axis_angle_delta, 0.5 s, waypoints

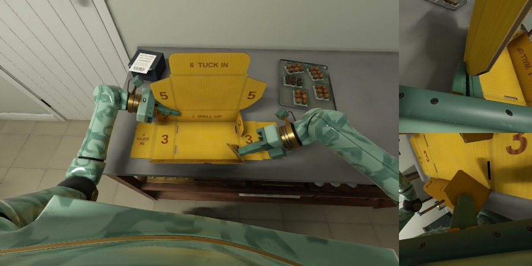R 368 -94 68, -13 73 -67, 12 -66 -74, 0. L 489 142 65, 13 -93 -34, -99 -15 1, 2. Base. Head 8 61. Camera 155 9 535, 48 7 -87, 14 -99 0

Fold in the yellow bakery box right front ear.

right position: -1.0 0.7 0.0; rotation: -0.72 -0.69 -0.04 1.0
left position: 0.0 -0.1 -0.8; rotation: 0.97 -0.06 0.23 0.9; gripper: 0.0
base: 0.0 0.0 0.0
